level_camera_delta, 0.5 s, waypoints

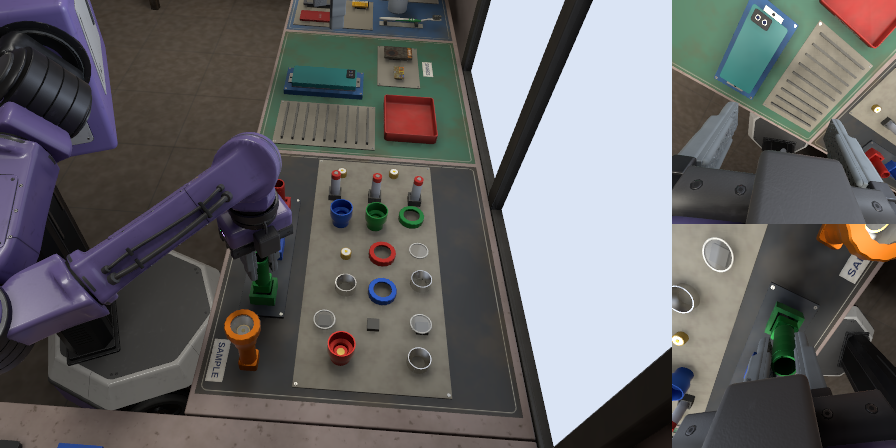R -90 634 462, 1 100 0, -84 1 -54, 24. L 5 491 1020, 0 100 0, 35 0 -94, 94. Base. Camera 722, 3 75 66, 100 -4 0

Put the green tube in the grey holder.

R500525500500500500492 L500500500 B500500500
